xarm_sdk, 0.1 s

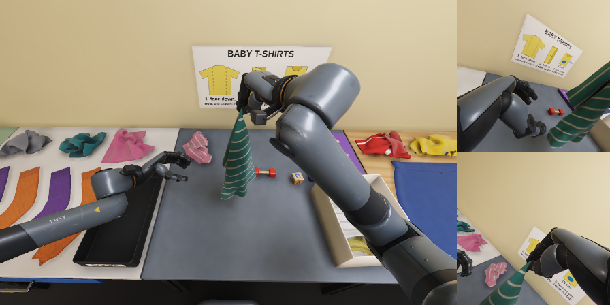R 525 -35 452, 35 27 -90, 85 31 42, 0, tips 15 42 123, 24 51 125, 6 50 125, -13 48 121. L 520 147 208, -1 -89 -46, -100 0 1, 51, tips 17 -13 124, 27 -80 125, 6 -80 124, -16 -80 121. Base. Head 0 49. Camera 128 0 739, 66 0 -75, 0 -100 0
right.set_servo_cartesian([524.7, -35.1, 452.3, 154.7, -7.1, 113.4])
right.set_gripper_position(0)
right.move_thumb(15.4, 42.2, 123.0)
right.move_index(23.8, 50.7, 125.0)
right.move_middle(5.6, 50.2, 125.0)
right.move_ring(-12.6, 47.7, 121.2)
left.set_servo_cartesian([519.6, 147.4, 208.3, 178.9, -62.3, -89.1])
left.set_gripper_position(447)
left.move_thumb(16.8, -13.3, 124.0)
left.move_index(26.6, -80.3, 125.1)
left.move_middle(5.6, -80.4, 124.4)
left.move_ring(-15.6, -80.2, 120.9)
base.move(0.0, 0.0, 0.0)
head.move(0.1, 48.7)

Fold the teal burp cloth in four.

right.set_servo_cartesian([524.4, -35.2, 452.3, 154.7, -7.1, 113.3])
right.move_thumb(21.7, 74.4, 105.7)
right.move_index(21.8, 28.1, 114.1)
right.move_middle(5.6, 38.2, 119.1)
right.move_ring(-13.1, 47.6, 121.3)
left.set_gripper_position(449)
left.move_thumb(16.8, -12.6, 123.5)
left.move_index(26.5, -80.7, 125.0)
left.move_middle(5.6, -80.5, 124.4)
left.move_ring(-16.0, -80.2, 120.8)
base.move(-0.1, 0.0, 0.0)
head.move(0.0, 48.7)
